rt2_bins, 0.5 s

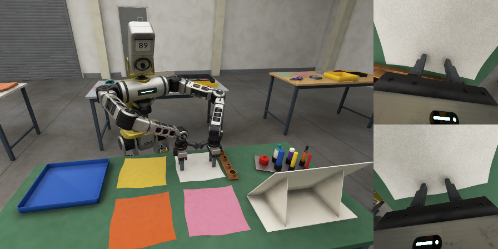R 401 50 13, 0 0 -100, 92 -39 0, 46. L 474 219 13, 0 0 -100, -92 39 0, 46. Base. Camera 1196 -444 738, -75 50 -44, 55 84 1

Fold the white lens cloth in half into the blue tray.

0 128 128 128 128 128 128 163 128 128 128 128 128 128 165 128 128 128
